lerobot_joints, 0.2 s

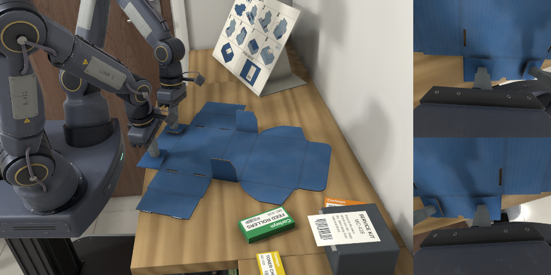R joints -31 23 3 128 -19 34 65, 310 -29 875, 5 18 -98, -25 -95 -18, 0. L joints -11 20 4 122 -15 43 13, 346 110 875, -5 -18 -98, -25 -95 19, 0. Torso joints 453. Base. Camera 563 -882 1507, -10 82 -56, 99 6 -8
{"right_j1.pos": -31.2, "right_j2.pos": 22.8, "right_j3.pos": 2.5, "right_j4.pos": 127.7, "right_j5.pos": -19.5, "right_j6.pos": 34.2, "right_j7.pos": 64.5, "right_grip.pos": 0, "left_j1.pos": -11.5, "left_j2.pos": 20.4, "left_j3.pos": 4.3, "left_j4.pos": 122.5, "left_j5.pos": -14.8, "left_j6.pos": 43.5, "left_j7.pos": 12.6, "left_grip.pos": 0, "t1.pos": 452.6, "forward.pos": 0.0, "left.pos": 0.0, "turn_left.pos": 0.0}

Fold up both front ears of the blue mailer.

{"right_j1.pos": -32.4, "right_j2.pos": 20.3, "right_j3.pos": 4.4, "right_j4.pos": 122.7, "right_j5.pos": -18.1, "right_j6.pos": 43.7, "right_j7.pos": 62.3, "right_grip.pos": 0, "left_j1.pos": -14.4, "left_j2.pos": 15.4, "left_j3.pos": 4.5, "left_j4.pos": 119.2, "left_j5.pos": -16.0, "left_j6.pos": 52.7, "left_j7.pos": 14.8, "left_grip.pos": 1, "t1.pos": 452.5, "forward.pos": 0.0, "left.pos": -0.1, "turn_left.pos": 0.0}
